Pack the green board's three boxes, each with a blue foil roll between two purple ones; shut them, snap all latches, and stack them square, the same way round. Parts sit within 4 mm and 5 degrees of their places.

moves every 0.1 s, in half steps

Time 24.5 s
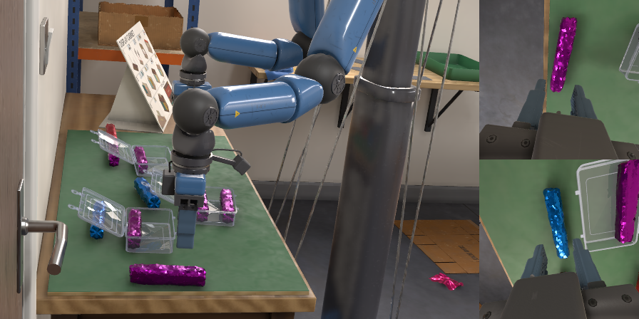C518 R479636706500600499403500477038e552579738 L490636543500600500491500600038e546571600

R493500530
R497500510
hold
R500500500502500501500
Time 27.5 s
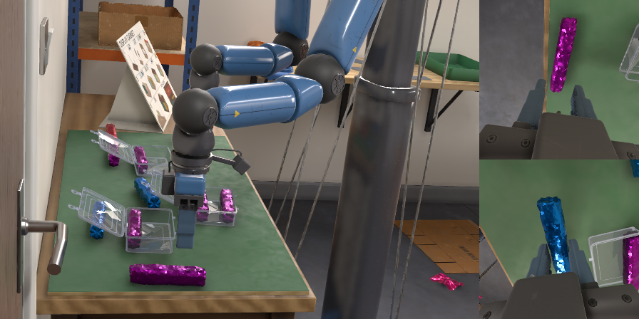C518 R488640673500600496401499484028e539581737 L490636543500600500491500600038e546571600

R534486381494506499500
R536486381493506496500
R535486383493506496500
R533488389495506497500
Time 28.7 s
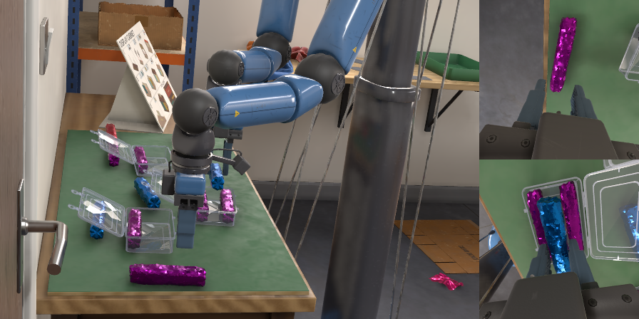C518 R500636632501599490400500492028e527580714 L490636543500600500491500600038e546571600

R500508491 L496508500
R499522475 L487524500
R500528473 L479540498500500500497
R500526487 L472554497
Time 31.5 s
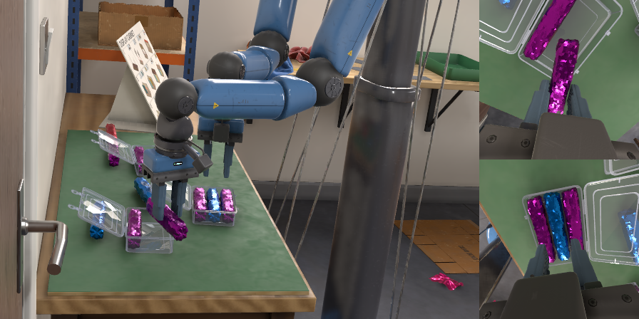C518 R500635628500600500400500492033e525577705 L480638573499600507584497554028e548575613

L489488560504560506500
L493492544504544505500
L496494525503526504500
hold
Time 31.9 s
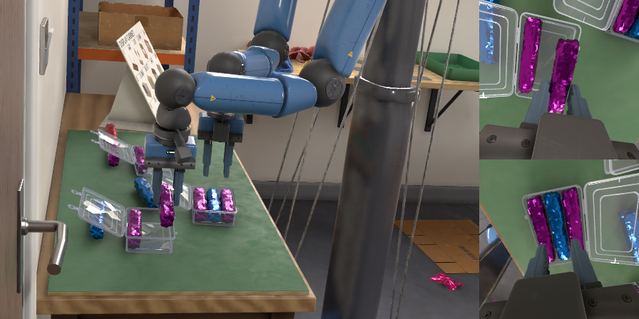C518 R500635628500600500400500492033e525577705 L478636585498599510599500515028e549576616

hold
L500500500
hold
hold
R487492520500510500505 L508494488
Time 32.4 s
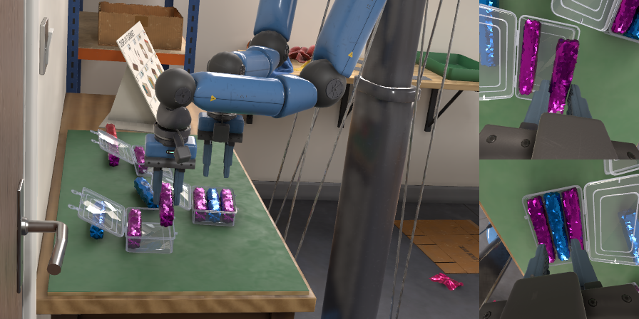C518 R500635628500600500400500492033e525577705 L478636585498599511599500515028e549576616

R473486544500522500500 L519490476500496500500
R461480568499534502500 L532488465500494500500
R452474585499542502500 L539486455500494500500
R448470592499544502500 L542482449498492499500
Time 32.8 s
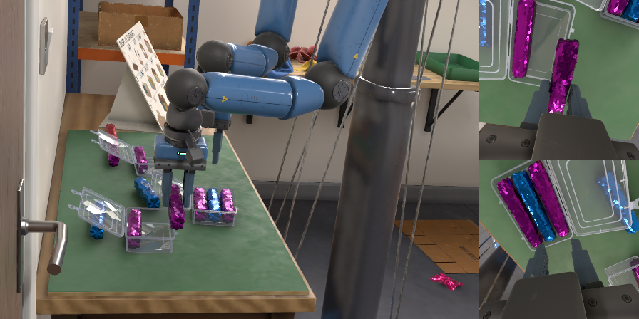C518 R492631642499600499401499516038e526580715 L484634577498599511598500518028e552577615

R445470593499546502500 L544482449498492499500
R443470594499548502500 L543484448500492500500
R442470596501548503500 L543484448501492498500
R443470594501548503500 L543482448500492500500
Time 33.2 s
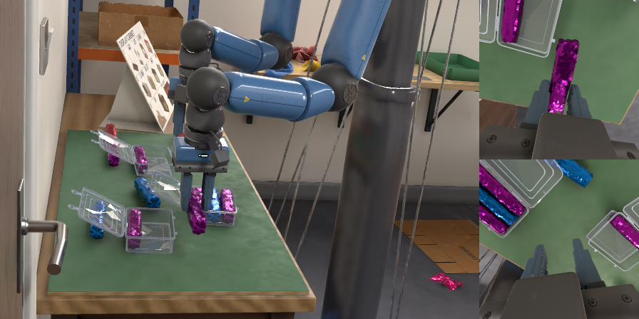C518 R481625661498600498411499546038e530581726 L492630567497599511597500524028e555577612

R443470594498548504500 L543482448500492500500
R443470597498546504500 L544484450498492499500
R443470597499546502500 L543482448498492499500
R445470593499546502500 L542482449501492498500
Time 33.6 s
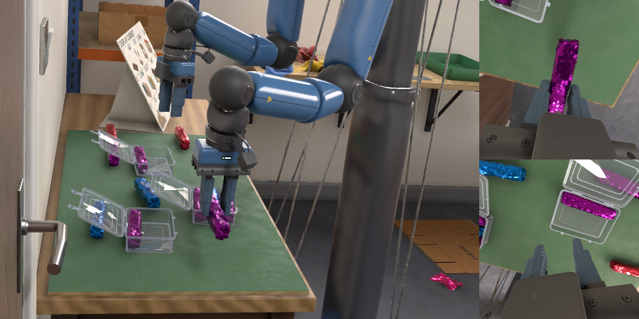C518 R467617685496600497437499577038e533581729 L503626554496599510595500531028e557577609

R447472585499542502500 L537484454500494500500
R459480567499534502500 L530490464498494499500
R470486545499524502500 L520492474
R484492523500512500500 L511494488500498500500
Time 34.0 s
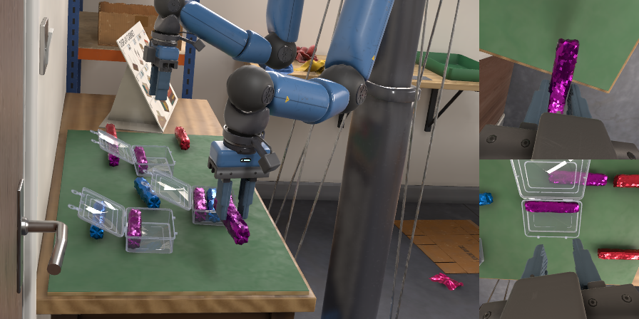C518 R459613699494600497458500591038e531581729 L510624546496599510594500535028e558576605

R495496509
R499500502502500501500
R500500500
B500499499
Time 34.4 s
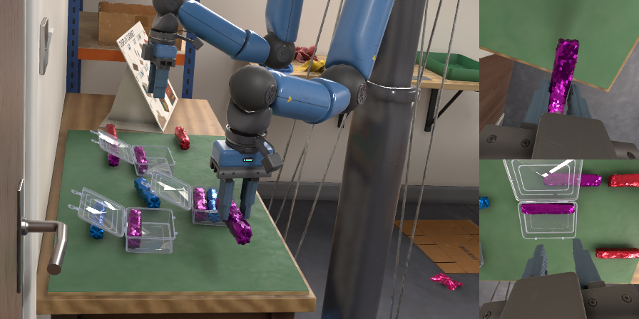C518 R457612701494600497460500592038e531581729 L510623545496599510594500535028e558576605

B499492489
B497480472
B494467456
B493460448
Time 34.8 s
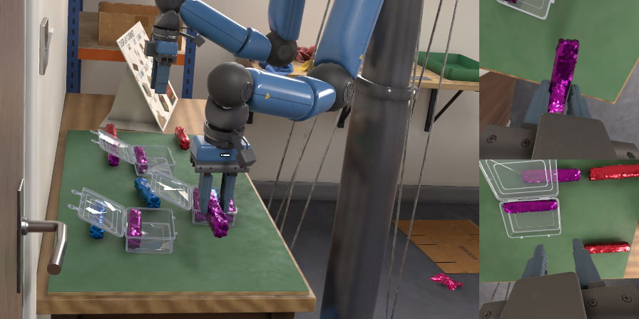C518 R457612715494600499468499595038e532581739 L498625556497599511596500528028e549576614

B493460447
B494467455
L504500495500500500500 B496478470
hold
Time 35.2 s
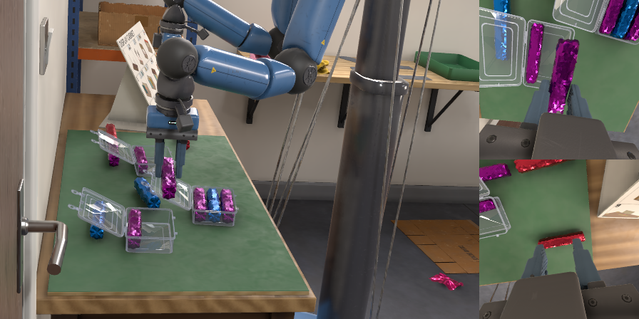C518 R458613748494600498480501598038e537581759 L478622586499600509599500515028e536576633

hold
hold
hold
hold
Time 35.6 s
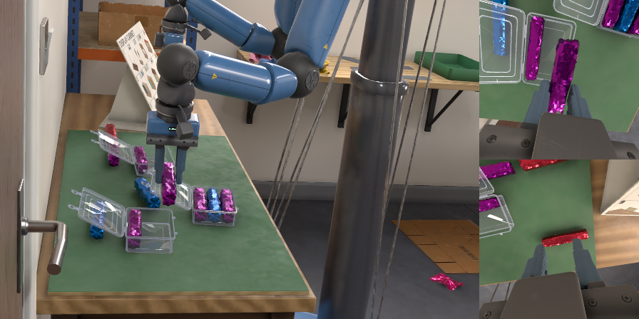C518 R459612745493600500481499598038e537581758 L478624582498599511599500514028e537576632

hold
hold
hold
hold
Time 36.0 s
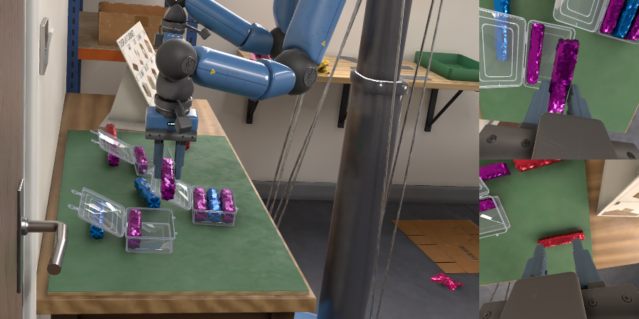C518 R459612748494600498481500598038e537581759 L478623585499600510599500514028e536576632

hold
R501502498 L501502498 B500500500
R499512504e500512500 L499510504e500512500
R500528506e498528499 L498524506e500528500
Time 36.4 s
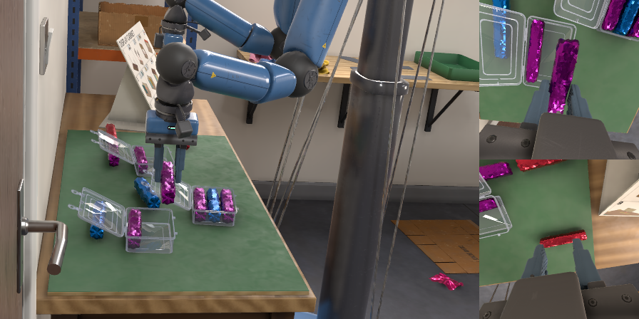C518 R459613747494600499481500598038e537582759 L478625584499599510599500514028e536577632

R501540504e500540500 L501538504e500540500
R501544498e502542501 L501544498e500542500
R499542496e500542500 L501544496e500540500
R501530498e498538499 L501532498e498538499
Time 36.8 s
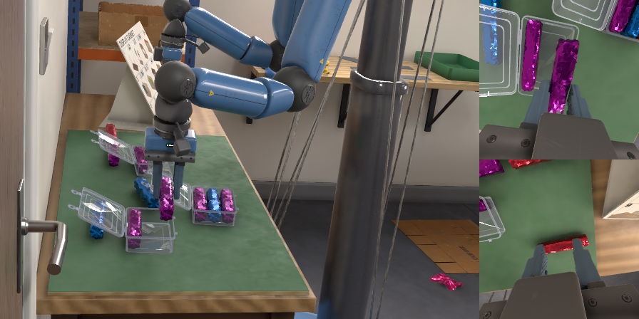C518 R459623748494600499481500598038e537591759 L478634585499599510599500514028e536586633

R500512500e498522499 L500514500
hold
hold
hold
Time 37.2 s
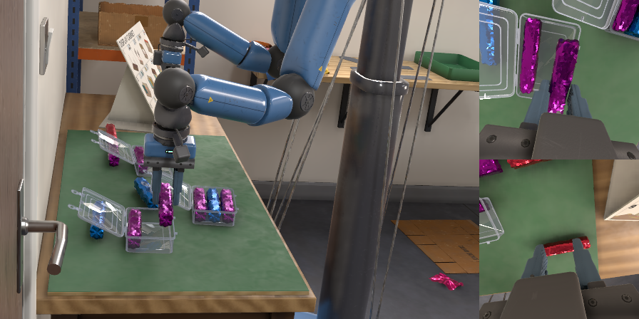C518 R459625748493600499481500598038e537594759 L478636584499599510599500514028e536588632

hold
R489506487501482502500 L497514518
R478512473503460503500 L495528534
R465516462503440505500 L497528526
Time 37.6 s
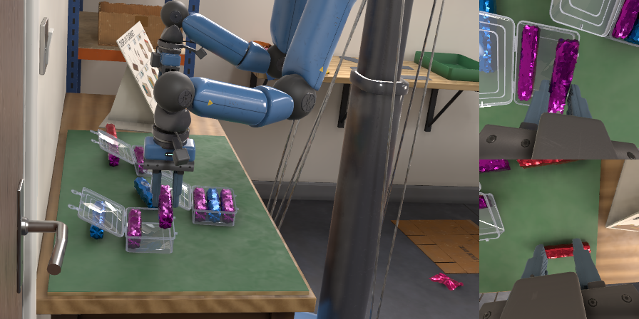C518 R456626745493600499467498594038e535594759 L477639588499599510599500514028e538589635

R457520453504426507500 L500524508
R454520446506420508500 L501520496
R453520444508418508500 L502520492
R450520445510418509500 L502518492498500499500
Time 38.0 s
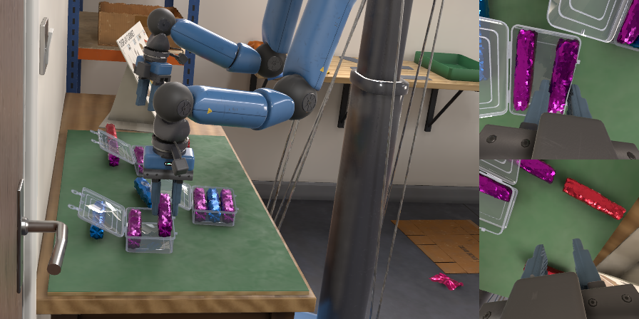C518 R446631733488599498419492559038e527593756 L477644589499599510599500514028e538589635

R452520446510418509500 L502516499494500500500
R454520448510420509500 L503514505488500499500
R457520451510424509500 L504514507484500498505
R467516462508440508500 L503510505488500497500
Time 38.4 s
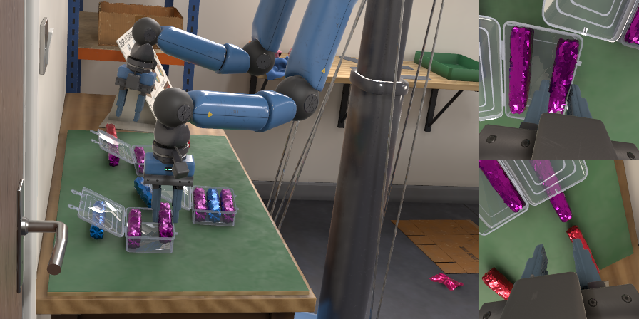C518 R436636721483599498401483500038e519591752 L478648589500600502599500514028e540590638

R476510473505458505500 L501504502
R488504484503478503500
hold
L500500500
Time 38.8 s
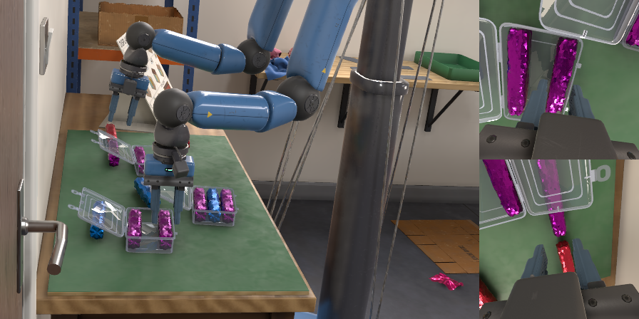C518 R432637717481598497404481480038e516591750 L478648589501600500599499514033e540591639

hold
hold
L500496500
L500476500
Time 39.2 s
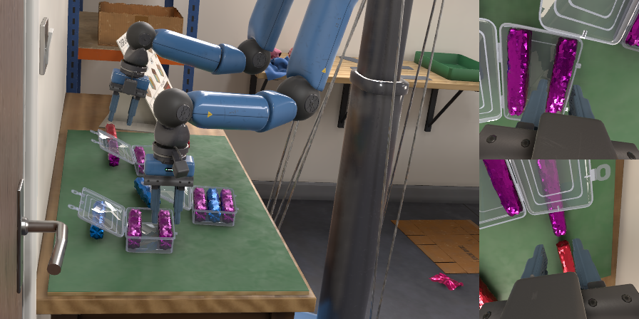C518 R432637718481598497404481481038e516591750 L478648589500600500599499514033e540591639

L499452504
L494434521499498502500
L489430543499494504505
L480456573497490503500
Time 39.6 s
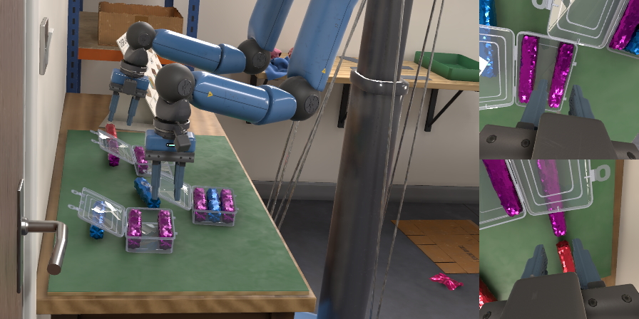C518 R432637718481598497404481481038e516591750 L477637592499600500599501516033e541591640

L472486598499488504500
L469500610499486504500
L467500609498486506500
L467500607500486506500
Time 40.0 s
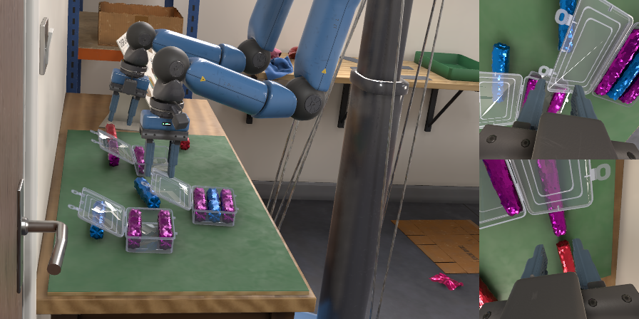C518 R432637718481598497404481481038e516591750 L470633617496600497596505526038e545592648

L467500607500486506500
L470502606500486506500
L471502600500486506500
L477500577501490504500
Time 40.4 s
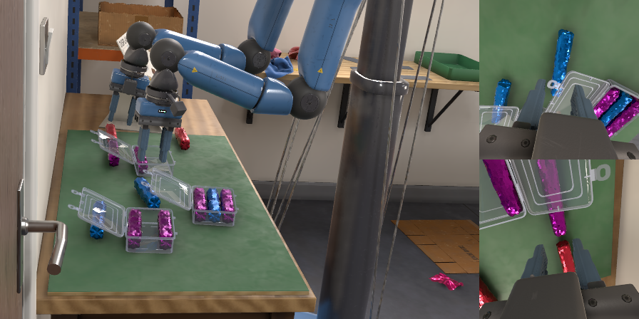C518 R432637718481598497404481481038e516591750 L463633640492600496593509536038e545593652

L484500552501494502500
L491500527
hold
hold
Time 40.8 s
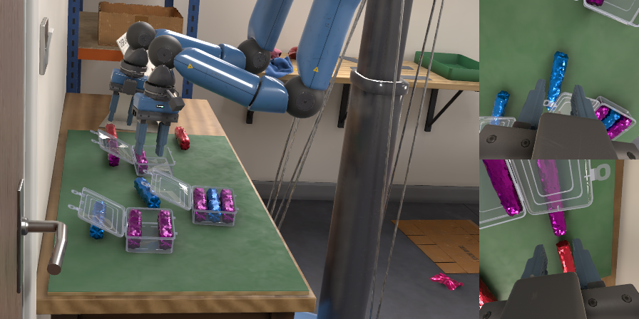C518 R432637718481598497404481481038e516591750 L461633647491599496592510539038e544593653

L500500500
R500502500 L500504500
R498514491 L498520499
R497530481498500499497 L497540497500500500497
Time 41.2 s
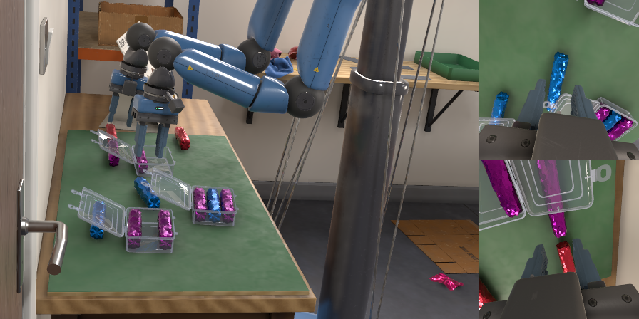C518 R432638717481598497404481481038e516591750 L461635647491599496592510539038e544593653

R495548472 L495560497
R494556469500502500500 L493572496499502502500
R493550480500502500497 L495562497
R494538490500500500497 L497542497500500500497
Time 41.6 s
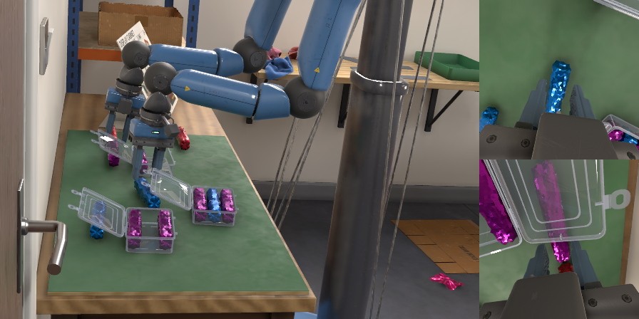C518 R431648712482598497403482482033e514590748 L459648646491599496592510538035e545593653

R499518498499500502497 L498520499
R499504502499500502497 L500504500499500502497
R501500502500500500497
R500498500500500500497 L502500501500500500497
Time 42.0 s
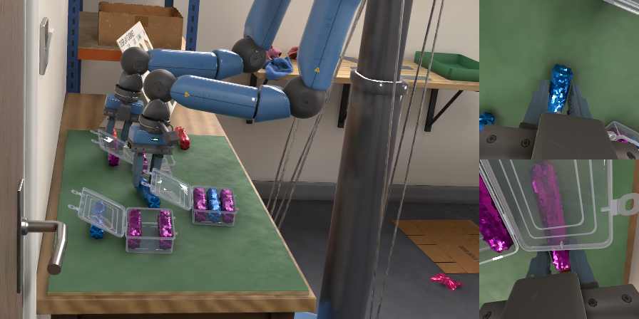C518 R430652711481598497404481482029e514589747 L459652646490599496592511538029e545593653

L500500500
R500500500500500500497 L500500500500500500497
R500500500500500500497 L500500500500500500497
R500498500498500499497 L500500500500500500497
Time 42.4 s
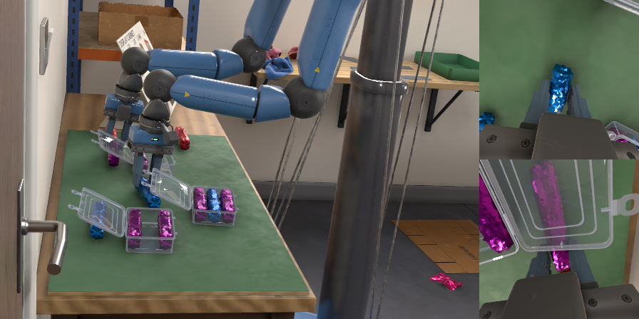C518 R431652711481598497404481482029e514589747 L459652646490599496592510538028e545593653

hold
R496498499500500500500 L496500499
R477496494 L478496498500500500497
R454494488 L455492496
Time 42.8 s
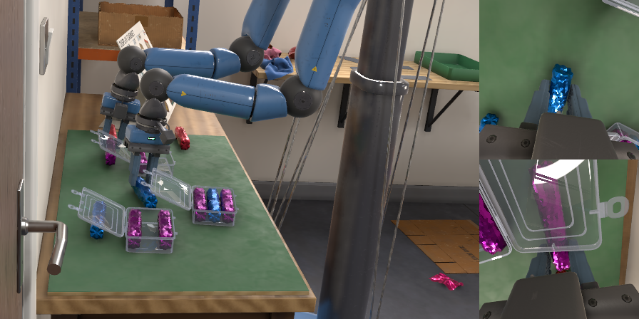C518 R427651710481598496404481482029e511589747 L456651646490599496592511538028e543592653

R438496485500500500497 L438490494
R428498483 L433482495
R426492482 L455442496
R432478484 L485402496
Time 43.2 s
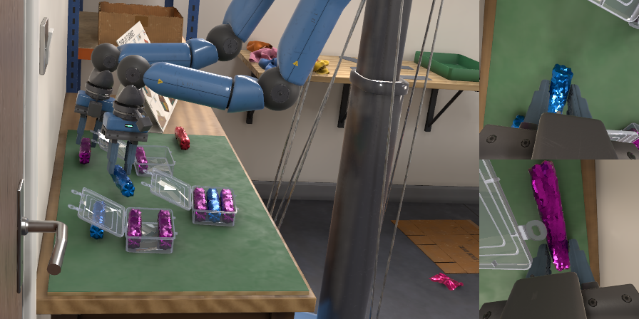C518 R411651706482598496403481482029e497581741 L444642644491599496592510538028e530589652

R459434491 L510392478502504501500
R490394497500500500500 L527404453502506499500
R523392500499500498500 L540438426505510495500
R552414499499498496500 L549474403508514494500
